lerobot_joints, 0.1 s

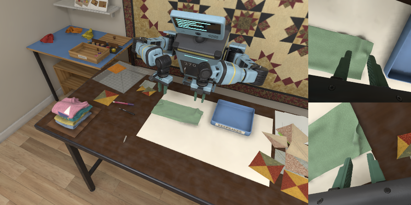R joints 140 19 -94 81 -73 95 74, 552 -80 106, 0 -1 -100, -21 -98 1, 30. L joints 136 32 -88 93 -76 99 -113, 525 147 102, -2 -1 -100, -8 100 -1, 32. Torso joints 346. Base. Camera 1435 329 900, -65 -35 -68, -46 89 -1
{"right_j1.pos": 139.6, "right_j2.pos": 19.5, "right_j3.pos": -93.6, "right_j4.pos": 81.1, "right_j5.pos": -73.4, "right_j6.pos": 95.5, "right_j7.pos": 74.2, "right_grip.pos": 27, "left_j1.pos": 136.1, "left_j2.pos": 31.9, "left_j3.pos": -87.9, "left_j4.pos": 93.1, "left_j5.pos": -75.7, "left_j6.pos": 99.2, "left_j7.pos": -112.9, "left_grip.pos": 29, "t1.pos": 346.2, "forward.pos": 0.0, "left.pos": 0.0, "turn_left.pos": 0.0}

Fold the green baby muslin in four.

{"right_j1.pos": 139.5, "right_j2.pos": 19.5, "right_j3.pos": -93.7, "right_j4.pos": 81.0, "right_j5.pos": -73.4, "right_j6.pos": 95.4, "right_j7.pos": 74.1, "right_grip.pos": 27, "left_j1.pos": 136.1, "left_j2.pos": 31.8, "left_j3.pos": -88.0, "left_j4.pos": 92.9, "left_j5.pos": -75.7, "left_j6.pos": 99.2, "left_j7.pos": -113.0, "left_grip.pos": 29, "t1.pos": 346.2, "forward.pos": 0.6, "left.pos": -0.6, "turn_left.pos": 0.0}
